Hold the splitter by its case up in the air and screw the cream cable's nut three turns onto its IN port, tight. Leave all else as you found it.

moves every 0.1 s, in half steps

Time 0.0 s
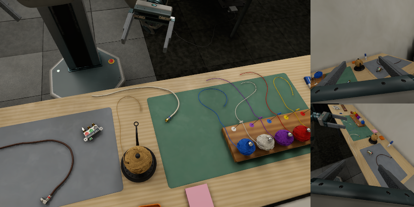C561 R395609364562573472464495407128e287598348 L496623370481507402402496519128e504690480

R500498502 L500498502
B501504500
B504513500
B507525500
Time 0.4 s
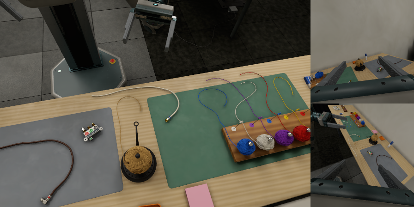C561 R398609364562573472464495407128e289598348 L499622370481507402402497518128e506690480

B510537500
B513548500
B515556500
B517560500
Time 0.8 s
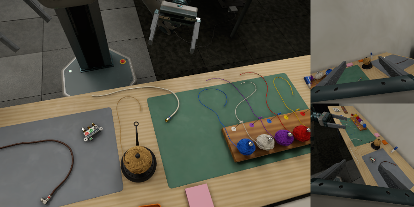C561 R421609364562573472464495407128e309598348 L522623370481507402402496518128e526690480

B517561500
B516559500
B515555500
B514548500
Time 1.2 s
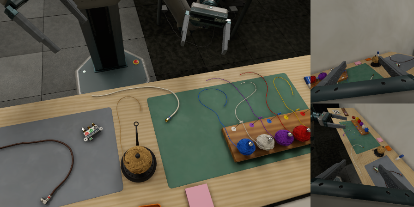C561 R447609364562573472464495407128e335598349 L548623370481507402402496519128e553690480

B511539500
B507528500
B504515500
hold
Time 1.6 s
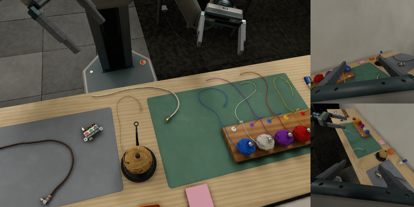C561 R458609364562574472464495407128e348598349 L559623370481507402402496519128e566690480

hold
hold
hold
hold
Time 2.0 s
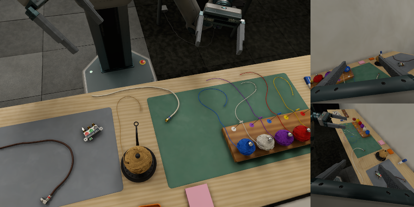C561 R457609364562573472464495407128e348598349 L558622370481507402402496519128e566690480

hold
hold
hold
R495518486507506506495 L482512488507506496489
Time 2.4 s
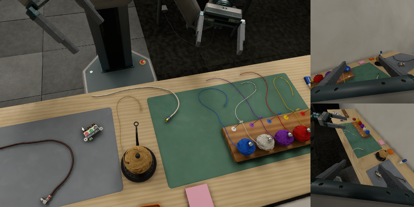C561 R457609364562573472464495407128e349598349 L558623370481507402402496519128e566690480

R492538465512512511490 L466528471514514491479
R493564437517516516500 L447544446519518488500
R494580416517518516495 L435554427521520489489
R494590404517520516500 L428558417521522489500
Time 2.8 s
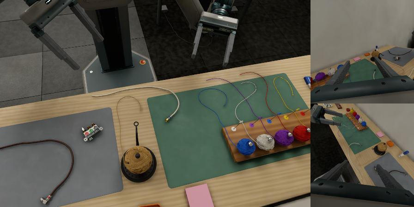C561 R456620353553581474456500410113e349603349 L549630360472519406404499528096e570687474

R493594402517520516495 L426560414522522487490
R493594402516522518500 L428562417522522487500
R492596404514522518495 L427564419522522487490
R492596404514522518500 L429568421521522489500
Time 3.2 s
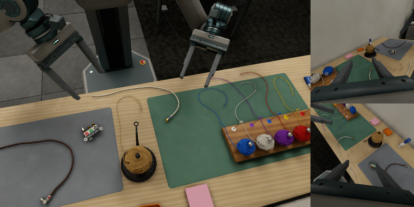C561 R455636336541588478445504416103e350611349 L537641346462533413409502540076e571684460

R492600405512522517495 L430570423521524489489
R491600409512522519500 L432576426519524488500
R490604415512522519495 L434580433519524488490e477490426
R486598429510522519500 L441582447519524490500e478492439
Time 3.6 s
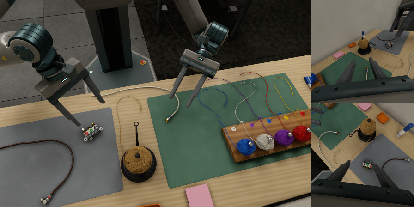C561 R454654321528594481435505424093e355617348 L526654333454545424415503553055e569682447

R485592445510522519495 L451580464519524490489e483492451
R481576467508524518500 L464576487519524490500
R479560483508522518500 L474564504519522490500
R484536496505516514500 L485542511514516493500
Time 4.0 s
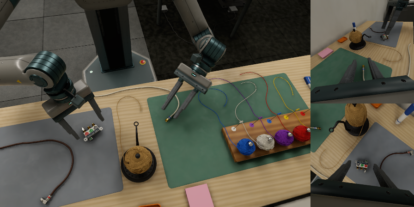C561 R451667315516597484426501433088e360621347 L520667330447556436423501564044e568680441

hold
hold
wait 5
R501496502 L500496502
hold
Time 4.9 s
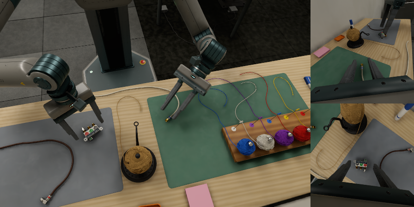C561 R450668315514598484424500435088e361622346 L519668331446558439425500566044e568679440

hold
hold
R500506502500500500496 L497502497500502500495
R501516502500500500493 L496508493500504500490
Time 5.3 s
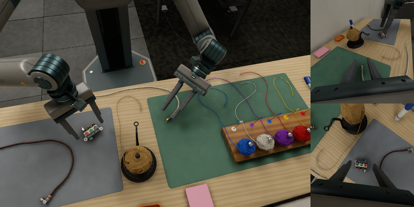C561 R450668315514598484424500435081e361622346 L519669331446558439425500566034e568679440

R501528504 L493518486
R501538502500500500496 L494526484500504500495
R501538502 L493528486500504500500
R500536502500500500497 L494528492500506500495
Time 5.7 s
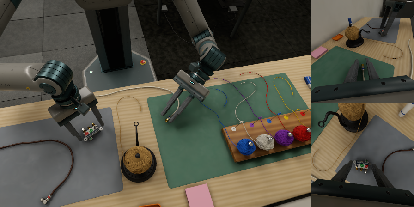C561 R450674315513598484424500435074e361625347 L518673328444558440427500568024e567679439

R500528502 L497524497
R500520502 L498518500498504500500
R500512502
L498502501500502500500
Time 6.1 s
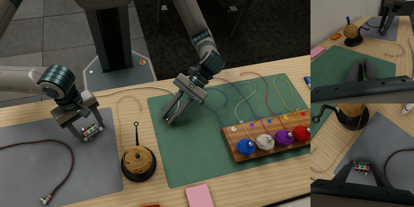C561 R451678315513598485424500435074e361627348 L518676328443557441429500570024e567680440

L500500502
L500498502
hold
hold
R500498502498500500460 L500500502
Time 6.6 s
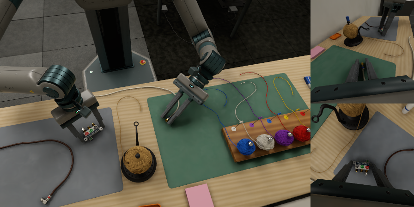C561 R451678315513598485424500435074e361627348 L518676328442558442429500570024e567680440

R500498502498500500460 L498502500
R500498502500500500460 L498504500
R500498502500500500490 L497506497
R500498502500500500490 L497506497
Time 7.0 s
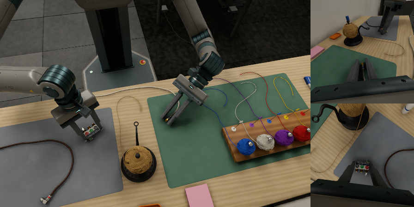C561 R451678315514598484424500435054e361627348 L517677327442558442429500570024e566680440

R500498502500500500490 L497506497
L500498502
hold
hold
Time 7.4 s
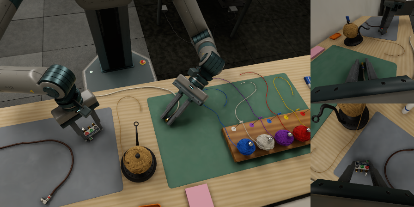C561 R451678315514598484424500435054e361627348 L517677327442558442429500570024e566680440

hold
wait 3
L500496502500500500476
hold
hold
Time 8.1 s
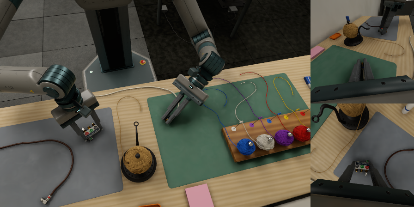C561 R451678315514598484424500435054e361627348 L517677327443558442429500570012e566680439

L500498502
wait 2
R499482504
R502466509498502500500
R511440515495514495500
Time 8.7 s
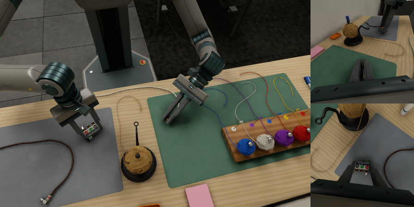C561 R451675316514598484423500436054e361626348 L517677327442558442429500570012e566680440

R522426522493528488500
R536420529490538483500
R546424532490542481500 L500496502
R559432535490542481500 L500490502
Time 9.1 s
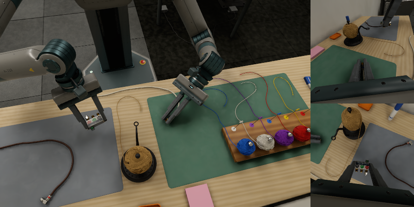C561 R457663320518595475412504453054e363623346 L517677327443558442429500570012e566680440

R568440535491544479500 L501480502
R575448537491542477500 L501466506501498506500
R577456537491542477500e572490484 L503456511501494513500
R582464536492542475500e570480484 L504450517502494517500
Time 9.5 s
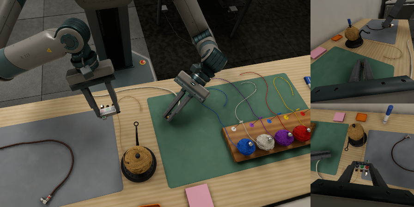C561 R469655326522591465404514476054e373622343 L518671328441556441428497569012e567679439

R584470535492540473500 L505450522502492517500
R587476531493540471500e582490491 L506452526502492517500
R589480530493538471500e582488493 L506456528502492517500
R590486526493538469500e585496498 L509458531502494517500
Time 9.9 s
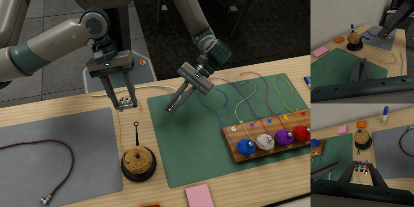C561 R484651330527585455404529498054e387619341 L519664332439551439425488565012e568680441

R593492525493538469500e588510503 L510458533504494517500
R592502518493536468500 L510460535504494517500
R592508512493536468500 L508462535504494519500
R582516501494536466500 L507464532504494519500
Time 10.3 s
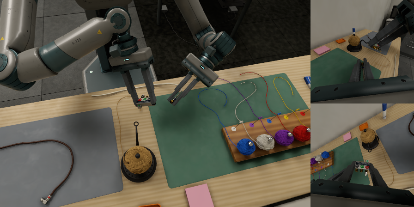C561 R500651333530578445413546517054e402622342 L521658338436545438424479562012e570680445

R569518494496534466500 L504466528502494519500
R550518487496534464500 L498472516504494517500
R532516485496530466500 L491480504502496517500
R517510490496522474500 L486484490
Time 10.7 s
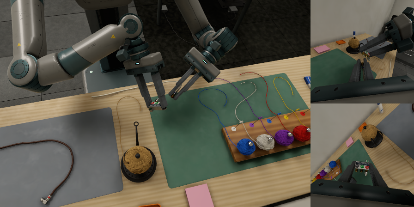C561 R509655331534571438428562531054e410631345 L521653340434540437425470559012e570681448

L483490484501498506500
L487492487
hold
hold
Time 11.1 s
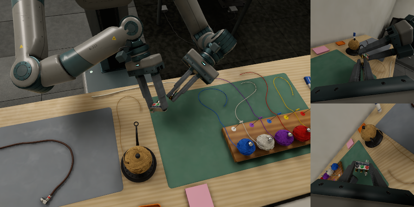C561 R510655330534569436432565533054e410633346 L520653338433539436425468559012e568681446

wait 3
R496498501 L496498501
R494498501
hold
L496496501
